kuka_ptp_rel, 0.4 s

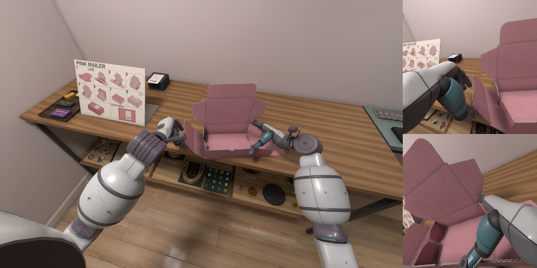R joints 32 19 -10 99 67 -66 32, 682 -65 57, -18 86 -47, 98 12 -17, 119, tips 21 -44 130, 29 160 130, 6 160 132. L joints 15 28 -11 138 0 -79 66, 574 216 112, 39 -28 -88, -82 -53 -20, 61, tips 20 -17 153, 30 -98 154, 6 -98 154. Torso joints 516. Base. Head 14 49. Camera 162 20 636, 64 16 -75, 25 -97 0

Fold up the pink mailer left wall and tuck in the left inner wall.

R: PTP_REL {A1 -0.02, A2 0.02, A3 0.00, A4 0.21, A5 -0.08, A6 -0.02, A7 0.12}
R: SET_thumb({thumb_x 1.3, thumb_y 0.0, thumb_z 0.8})
L: PTP_REL {A1 12.25, A2 6.68, A3 -2.46, A4 -6.70, A5 29.61, A6 -2.25, A7 -16.39}
L: GRIP(59.0)
L: SET_thumb({thumb_x 0.0, thumb_y -1.7, thumb_z 0.3})
